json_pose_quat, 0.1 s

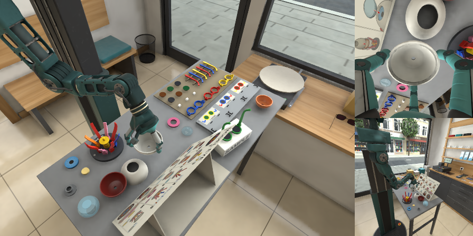R -67 443 95, 0 0 -100, -8 -100 0, 106, tips 0 -63 153, 52 30 153, -53 31 152. Base. Camera 224 821 759, -51 -41 -75, -63 78 1
{"arm": {"position": [-0.067, 0.443, 0.095], "rotation": [0.001, -0.999, 0.039, 0.000], "gripper": 0.106, "thumb": [0.000, -0.063, 0.153], "index": [0.052, 0.030, 0.153], "middle": [-0.053, 0.031, 0.152]}, "base": [0.000, 0.000, 0.000]}

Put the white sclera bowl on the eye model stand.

{"arm": {"position": [-0.067, 0.443, 0.101], "rotation": [-0.001, -0.999, 0.039, -0.001], "gripper": 0.092, "thumb": [0.000, -0.046, 0.152], "index": [0.029, 0.017, 0.150], "middle": [-0.029, 0.017, 0.150]}}
